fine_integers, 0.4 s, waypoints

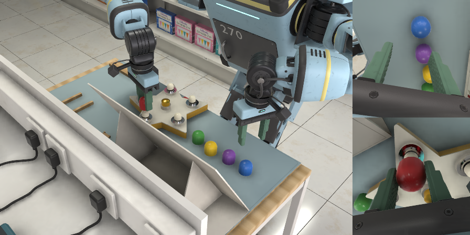R 515 -56 102, 0 1 -100, -23 -97 -1, 37. L 432 283 118, 0 0 -100, 92 -39 1, 51. Base. Camera 1117 694 809, -55 -56 -62, -71 71 -1
51481,-5628,10170,-31113,3614,73,3693,43221,28294,11817,26135,17351,46,5123,0,0,0

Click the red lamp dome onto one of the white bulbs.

51713,-5741,6953,-31114,3611,67,2397,43221,28292,11807,26143,17356,41,5123,1,3,0
